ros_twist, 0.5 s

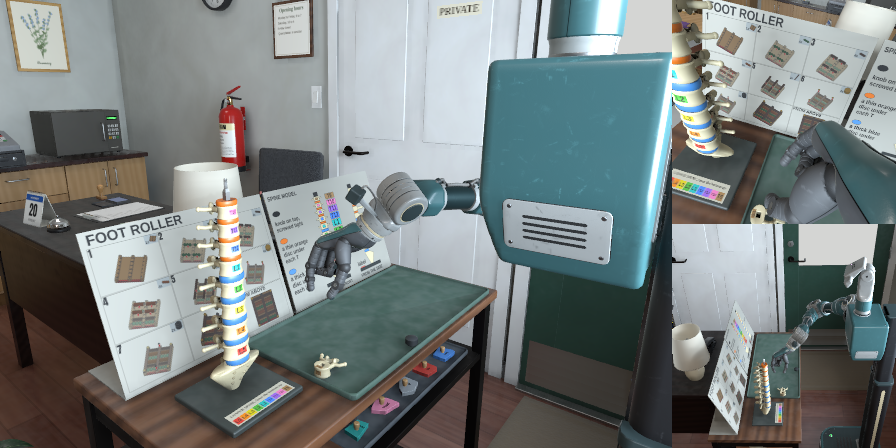R 452 -16 171, 3 44 -90, 100 -8 0, 22, tips 15 20 124, 15 71 125, 6 44 73, -10 40 65, -21 39 59. Base. Camera -90 606 522, 61 -75 -27, -78 -63 -1

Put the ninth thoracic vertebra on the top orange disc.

twist: {linear: {x: -0.067, y: -0.029, z: -0.160}, angular: {x: 0.00, y: 0.01, z: -0.11}}
gripper: {position: 0.025}
thumb: {thumb_x: 0.000, thumb_y: 0.002, thumb_z: 0.000}
index: {index_x: 0.000, index_y: 0.000, index_z: 0.000}
middle: {middle_x: 0.000, middle_y: 0.000, middle_z: 0.000}
ring: {ring_x: 0.000, ring_y: 0.000, ring_z: 0.000}
little: {little_x: 0.000, little_y: 0.000, little_z: 0.000}
cmd_vel: {linear: {x: 0.000, y: 0.000}, angular: {z: 0.000}}
